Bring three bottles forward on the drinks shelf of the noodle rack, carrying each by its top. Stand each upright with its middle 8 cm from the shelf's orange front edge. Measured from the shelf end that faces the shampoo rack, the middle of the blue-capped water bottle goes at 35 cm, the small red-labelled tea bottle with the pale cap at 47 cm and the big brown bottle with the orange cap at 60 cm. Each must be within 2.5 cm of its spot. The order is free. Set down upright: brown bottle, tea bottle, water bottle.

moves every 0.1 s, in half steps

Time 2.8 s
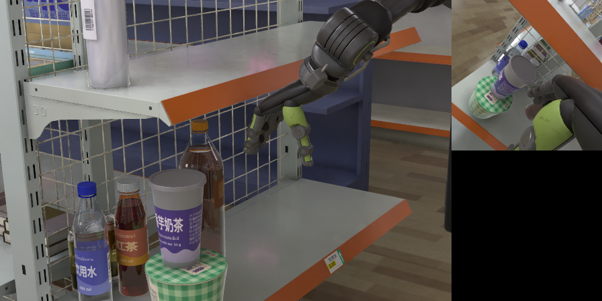C517 R519584528500600500419500559084t516498613i525600610m507602614r489602610l471598591e599520564

R501500498
hold
Rr499492502l500498501
Rr498467499l501481506
Ri501500500r499447479l502457498
Rr500456457l503451476
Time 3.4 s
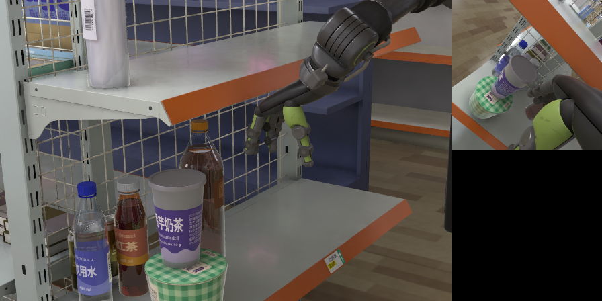C517 R519584528500600500419500559084t516498613i525600610m507602614r487567608l471576597e599520564

Rr501479457l503468463
Rr501498474l501490471
Rr500501491
Rr500500497l500500495
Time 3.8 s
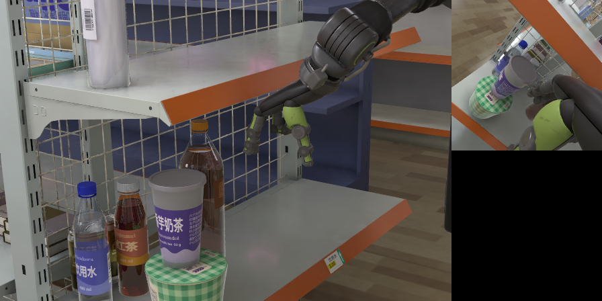C517 R519584528500600500419500559084t516498613i526600610m507602614r488546565l474544560e599520564

R499502502499500502500
R500506506495502503500
R503514518490506506500
R506524531485510510500
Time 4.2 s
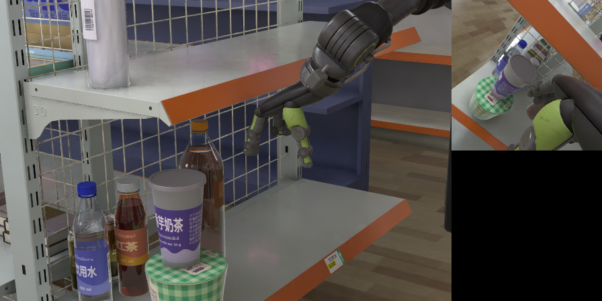C517 R519585530498600497420500560084t516498613i526600610m507602614r488546564l474544558e600521566

R506534543481512517500
R508540554475514522500
R506540560473516523500t500503500i500499500m500498500
R500536565472518525500t500509501i500497501m500496501r500500498l500500499
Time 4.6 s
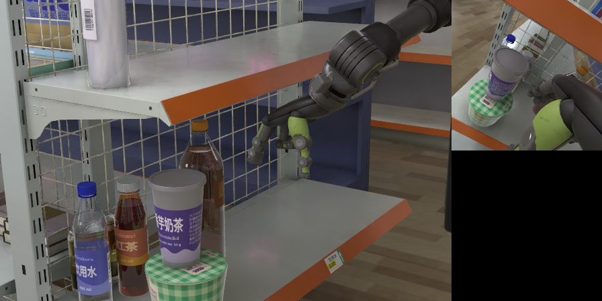C517 R520593540483597481426500568084t516499613i526600610m507602614r488546564l474544558e611530575

R495530567474518526500t500501500i499500500m500499500r500500499l501500500
R490526572475518528500t500510501i500496501m500495501r500500499l500500499
R490524572477516529500t500500499i500499500m500499499r500500501l500500501
R489524574477518529500t500501499i500498500m500497499
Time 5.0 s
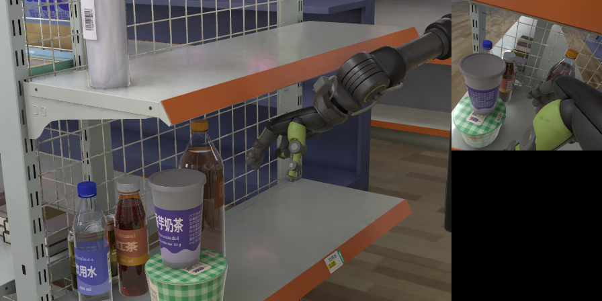C517 R518598554461586467435500576074t516507614i526596611m506597615r488546563l474544557e623544581

R488522571477518529500t500499499m500497499
R488522573477518529500t500501500m500497500
R488522573479518529500t500503500m500496500
R489524574481518532500t500503500i500500501
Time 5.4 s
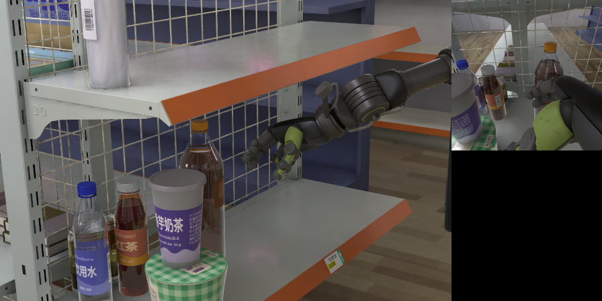C517 R515603570441570460445500583073t516506613i526596610m506594614r488546564l474544558e631555583

R489524574482518534500t500504500i500503500
R488522571482518532500t501515499i500497501m500493500r500500498l500500498
R486518571482518532500t500503500i500498500m500496500r500501500l500500499
R482510570484518533500t500501500i500495501l500500501
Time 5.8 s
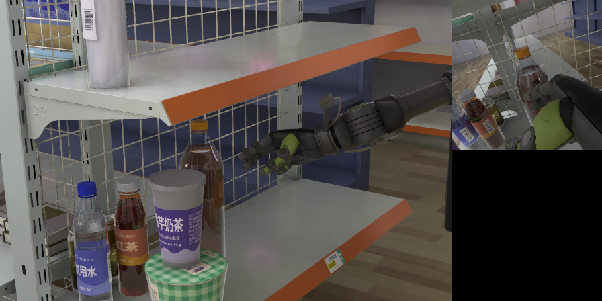C517 R512607585422549461455500589059t517516613i525593612m506588614r488546563l474544557e633563583

R478496569486520535500i500497500r500500501l500500501
R473480567486520535500t500498500i500496501
R469466566488520536500
R465456565490522535500
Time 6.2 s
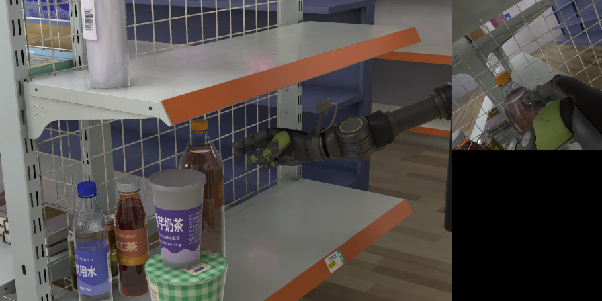C517 R507604599409525468467500595059t516512613i525587613m506588614r488546564l474544558e629569584

R465454559491522533500
R469458550492518529500
R478468535494512521500
R485478523498510514500
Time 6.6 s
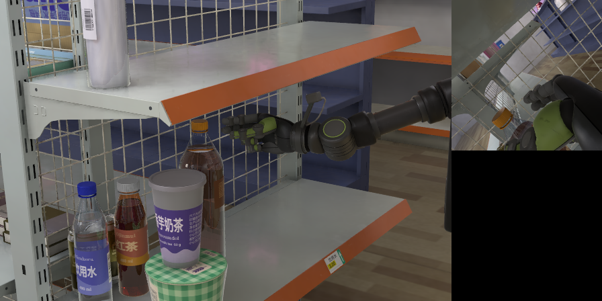C517 R501596610402505479479500598060t516512613i525587613m506588614r488546564l474544558e622571585

R492486512500506508500
hold
hold
hold
hold
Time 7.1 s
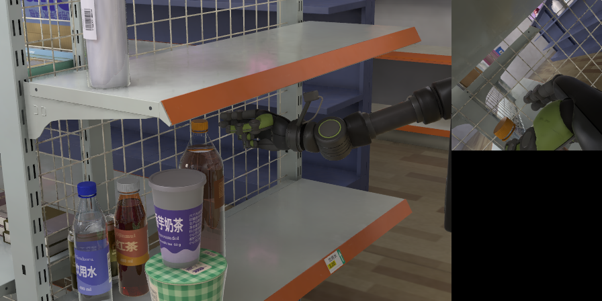C517 R500594612402501481481500598060t516512613i525587613m506588614r488546564l474544558e620571585

hold
hold
R499498496
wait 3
R501496498
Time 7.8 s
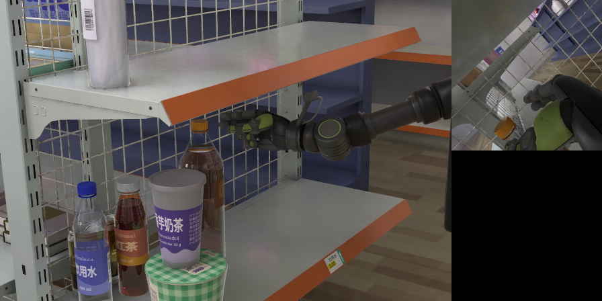C517 R499594612402501481481500598060t516512613i525587613m506588614r488546564l474544558e620571585

Re504506499
Re504510499
Re506512500
Re506514500
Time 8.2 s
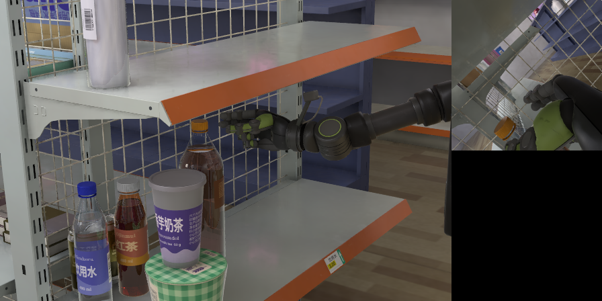C517 R500594612402501481481500598060t516512613i525587613m506588614r488546564l474544558e621573585

Re508516500
Re508520500
Re508524500
R501496498e508526500
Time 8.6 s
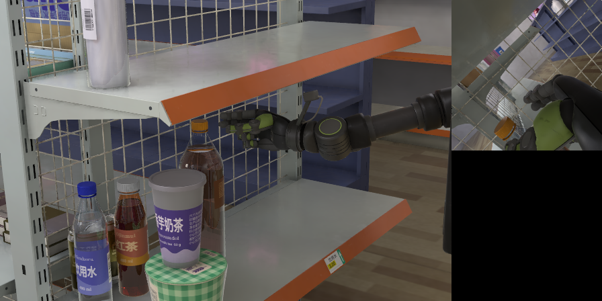C517 R500594612402501481481500598060t516512613i525587613m506588614r488546564l474544558e622577585

Re508526500
Re506528500
R499496498e506528500
Re506528502
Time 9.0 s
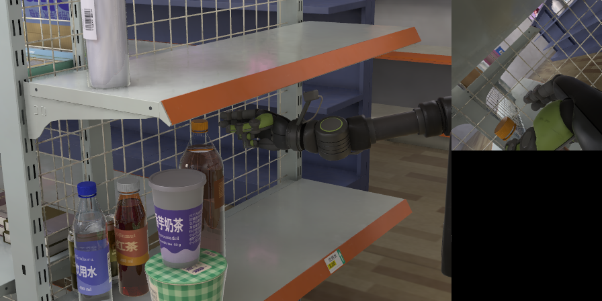C517 R500594612402501481481500598060t516512613i525587613m506588614r488546564l474544558e624583585

Re506526500
Re502524499
Re502518499
Re501516498
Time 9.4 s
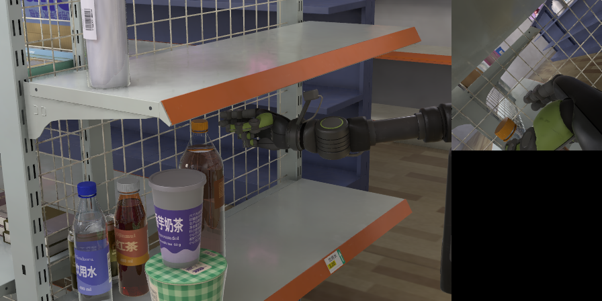C517 R500594612402501482482500598060t516512613i525587613m506588614r488546564l474544558e624588585

Re502518499
R501500498e502524499
Re502524499
Re502518499
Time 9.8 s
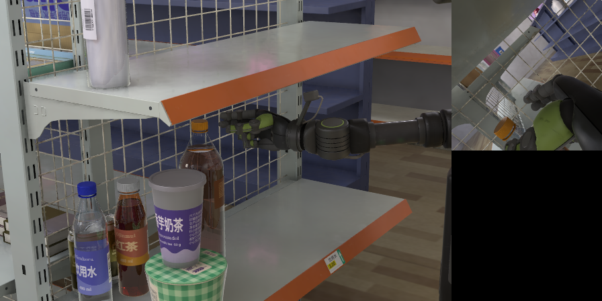C517 R500594612402501481481500598060t516512613i525587613m506588614r488546564l474544558e625592585

R499498498
hold
hold
hold
hold
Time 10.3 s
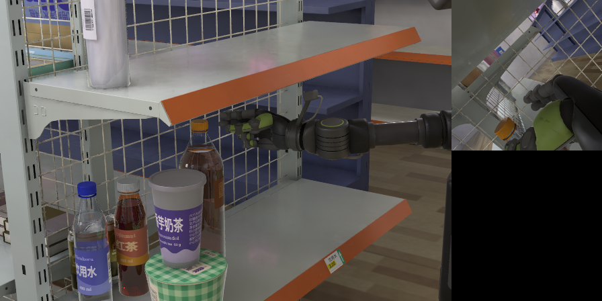C517 R499594612402501481481500598060t516512613i525587613m506588614r488546564l474544558e625593585

R493500496
R485500496
R469502493
R457502492
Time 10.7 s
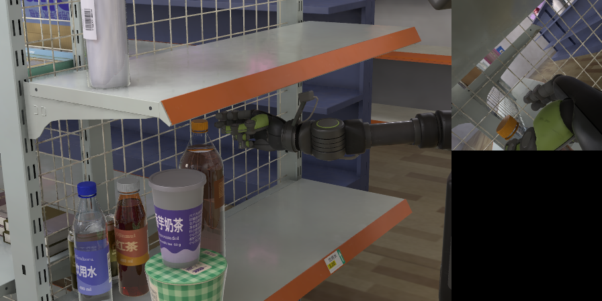C517 R496595612402501481481500598060t516512613i525587613m506588614r488546564l474544558e622592585

R449502490
R451500490t500503500i500497500m500497500
R465500492t500508500i500492501m500491500
R478500496t500512500i500490501m500488500
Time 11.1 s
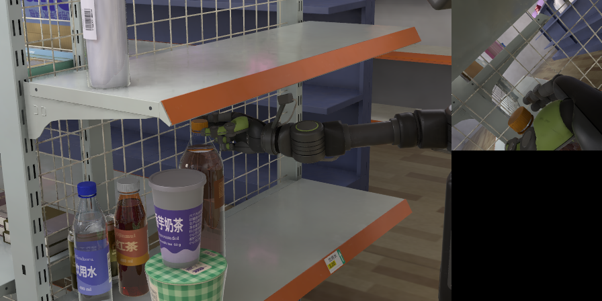C517 R487595610402501481481500598054t516515613i525584613m506585614r488546564l474544558e612592586

R490500497t500511500m500488500
R497498497t500510500i500489500m500488500
Rt500510500i500489499m500490500
Rt500509500i500495500m500495500
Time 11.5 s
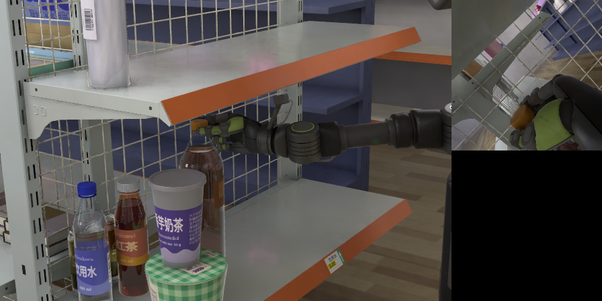C517 R485595610402501482482500598028t516527613i525572614m506571614r488546564l474544558e611592585

Rt500503499i500499500m500499499
Rt502515494i499493499m500493497r500500498l500500498
Rt503525489i499485498m500487495
Rt504527488i499484497m499485495r500500498l501500498
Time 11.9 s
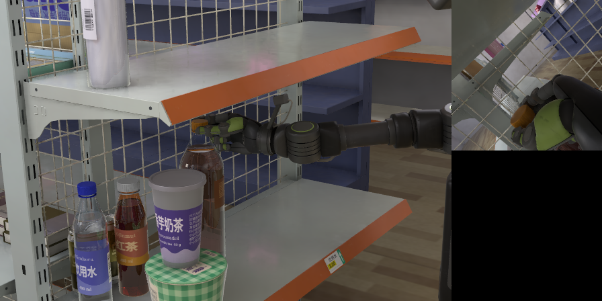C517 R485595610402501481481500598025t516530612i526571614m507570614r488546562l474544556e611592585

Rt504528488i498482497m499484495r500500498l501500498
Rt504529488r500500498
Rt504529487r500500498l500500498
Rr500500498l500500498
R501496498
R501492498r500500498l500500498
R501484496
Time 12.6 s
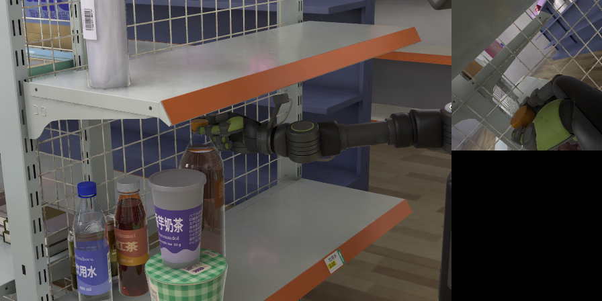C517 R485595610402502481481500598024t516529613i525571614m507568614r488546559l475544553e611591585

R501478496
R501476496t505529488i500485497r500500498l500501499
R503474497
Rt508528488m500487495r500501498
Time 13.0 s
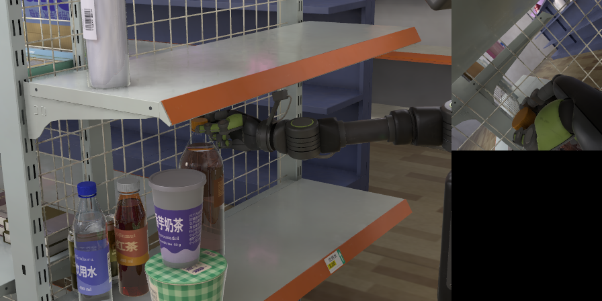C517 R485593610402502481481501598024t513529612i525569614m506568614r488546557l474545552e611590585

R503484497
R501486496t509527489i498488497l500501499
Rt509527490i498488498m499488496r500501499
hold
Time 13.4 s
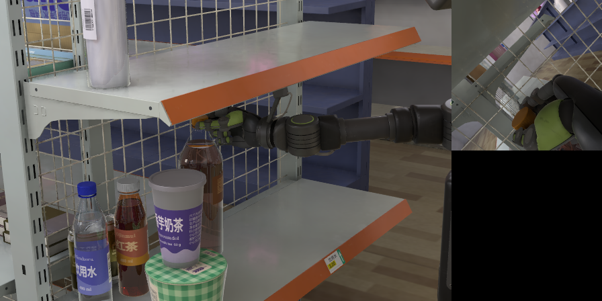C517 R485592610402502481481500598024t514528613i525570614m507568614r488547555l474546551e611589585

R504492495500502500500t509530487i499486497m499487495
R506492493e502508501
R513492491502506501500t508529488m499488495e510510501
R520492487502510501500e515500500
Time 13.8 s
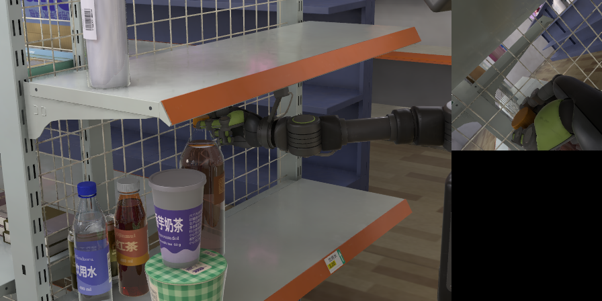C517 R486592610401502484484500599024t515528613i524569614m506567614r488548555l474546550e612591585

R530490482502512501500t508530487e521494500
R541490478500512500500
R557492477500514500500t509531487i500486497m500487495
R569492476500516500500
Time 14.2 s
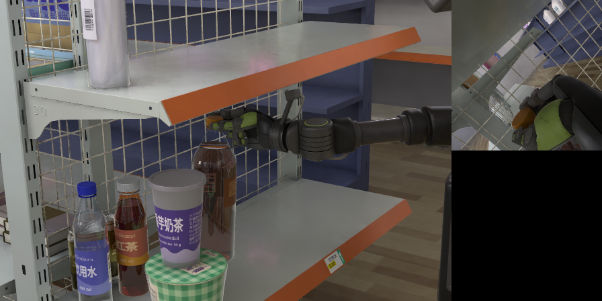C517 R494592607400502493493500600024t514528613i525570614m505567614r488548555l474546550e618590585

R579492477502518501500i499485497
R587492479502518501500t509531487
R589492488499516502500
R590492498500514500500t509530488i499486497m500488495
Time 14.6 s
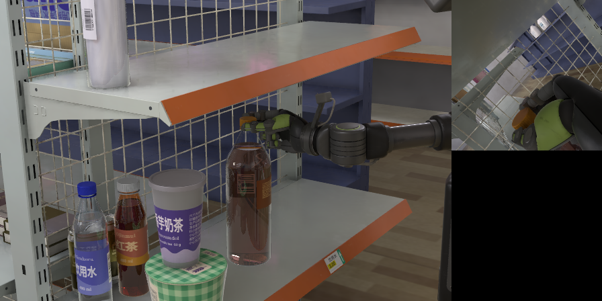C517 R512592604400502506506500600024t514528613i525570614m505567614r488548555l474546550e631593583

R586494512502512501500t509529488
R582494525502512501500
R578494541500512500500
R573492552500514500500t508531487i499485497
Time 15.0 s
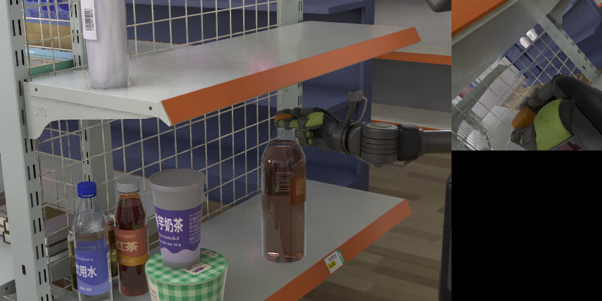C517 R529592610401502515515500599024t516528613i525570614m505567613r488548555l474546550e646599577

R568492561502514501500
R565494570502514501500
R561494571500512500500
R556494566500512500500
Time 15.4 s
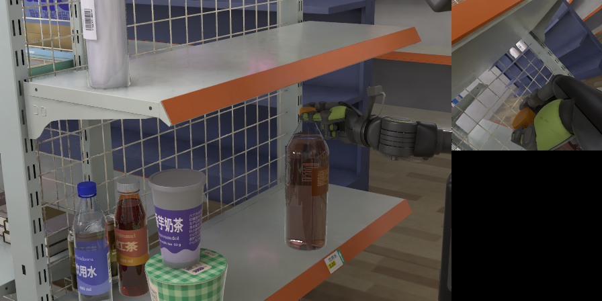C517 R542592624403502524524500597024t515528613i525570614m505567613r488548555l474546550e654603571

R549494555500510500500t509529488i499486497
R539496544499508502500e512500489
R530498533499508502500
R522500525500506500500
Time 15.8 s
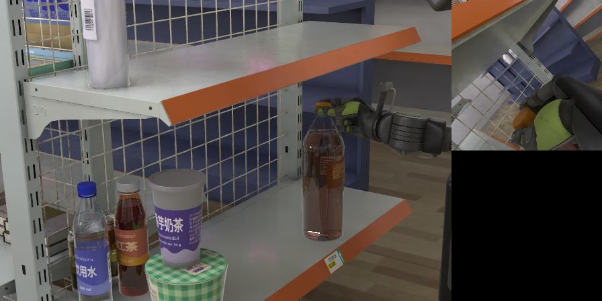C517 R550593635405502530530500595024t515528613i525569614m505567613r488548555l474546550e657604569

R517500515t510530487
R509498507500502500500
R504498501t509531487i499485497
R501498498
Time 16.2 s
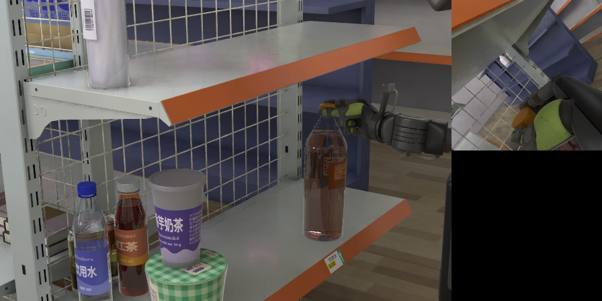C517 R552594638405502532532500595024t516528613i525570614m505567613r488548555l474546550e657604568

R501498496
hold
R501500496t505516495i500493499m500494498
Rt499500500i500501500m500499500
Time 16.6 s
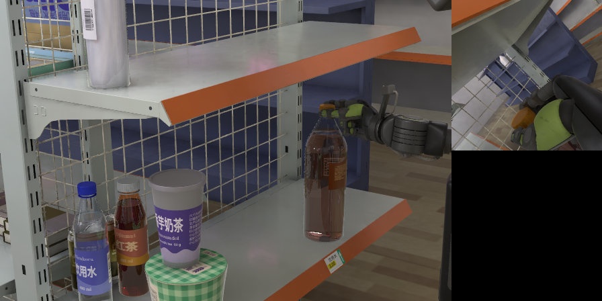C517 R552594638405501532532500595025t516527613i525570614m506567614r488548555l474546550e657604568

R501500496500500500500t500499500m500501500
Rt500499500i500502500m500502500
Rt501499500i500502500m500502500
Rt501499500i500503500m500503500
